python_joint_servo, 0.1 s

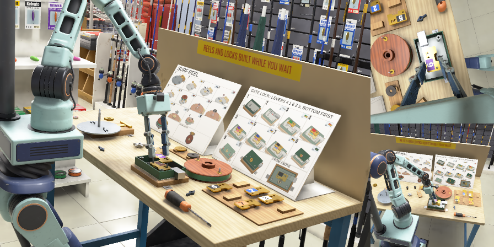R joints -51 28 -75 139 19 26 49, 329 -181 940, 2 -35 -94, -100 -7 1, 41. Torso joints 357. Base. Camera -475 -1557 1480, 53 81 -27, 85 -52 9
arm.servo_j([-0.891, 0.491, -1.313, 2.425, 0.332, 0.451, 0.858])
arm.gripper.move(0.041)
torso.move(0.357)
base.move(0.000, 0.000, 0.000)

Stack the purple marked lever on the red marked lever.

arm.servo_j([-0.882, 0.500, -1.296, 2.430, 0.336, 0.433, 0.856])
arm.gripper.move(0.029)
